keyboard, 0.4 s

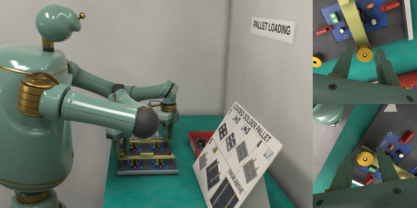R -127 558 1237, 0 100 -1, 64 0 77, 37. L 55 558 1410, 0 100 0, 47 0 88, 36. Base. Camera 611, 0 28 96, 100 -1 0

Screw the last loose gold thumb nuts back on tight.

R> r12 x1 L> r12
